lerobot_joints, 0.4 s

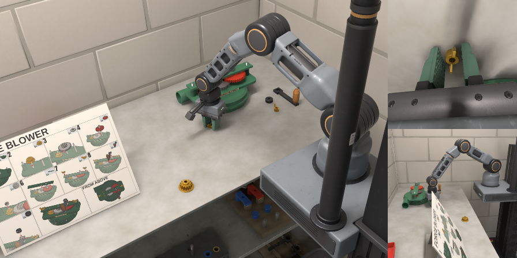R joints -14 53 88 -1 39 -99, 554 123 17, 0 -1 -100, 91 41 0, 27. Torso joints 583. Base. Camera -552 787 1015, 69 -37 -62, -52 -85 -7
{"j1.pos": -14.1, "j2.pos": 53.2, "j3.pos": 88.5, "j4.pos": -0.7, "j5.pos": 38.5, "j6.pos": -99.3, "grip.pos": 28, "t1.pos": 583.0, "forward.pos": 0.0, "left.pos": 0.0, "turn_left.pos": 0.0}

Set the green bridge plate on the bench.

{"j1.pos": -14.1, "j2.pos": 52.6, "j3.pos": 88.7, "j4.pos": -0.7, "j5.pos": 38.8, "j6.pos": -99.3, "grip.pos": 38, "t1.pos": 583.1, "forward.pos": 0.0, "left.pos": 0.0, "turn_left.pos": 0.0}
